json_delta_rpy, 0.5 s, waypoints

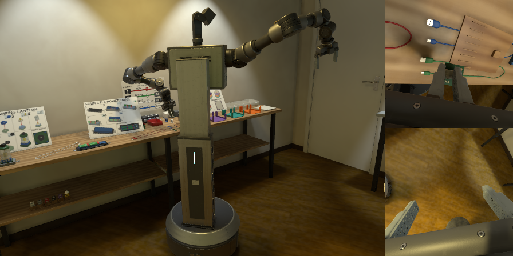R 103 -778 511, 41 -14 -90, 36 -88 30, 110. L 336 293 114, 26 -18 -95, 69 -66 31, 14. Base. Camera -1686 -363 623, 93 23 -28, 22 -97 -4

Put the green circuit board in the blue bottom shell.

{"right": {"position": {"x": 0.0, "y": -0.1, "z": -0.1}}, "left": {"position": {"x": -82.4, "y": 75.4, "z": -0.5}, "rotation": {"roll": -4.8, "pitch": 14.5, "yaw": 30.3}, "grip": 0.00}}
